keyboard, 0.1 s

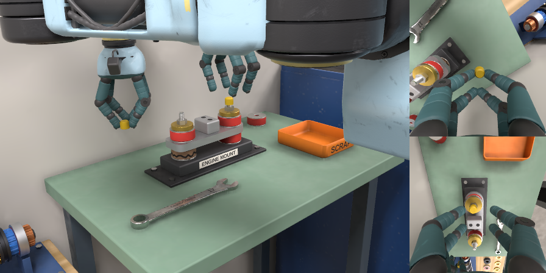R 41 195 815, 1 100 0, 64 0 -77, 41, tips 19 -28 131, 19 29 131, -19 29 131, -19 -29 131. L -153 236 754, 0 100 0, -100 0 -4, 12, tips 19 17 131, 19 -11 131, -19 -6 130, -19 6 130. Base. Camera 346, -1 35 94, 100 4 0

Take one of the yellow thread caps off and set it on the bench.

R> a1 L> a3 f16 q1 x12
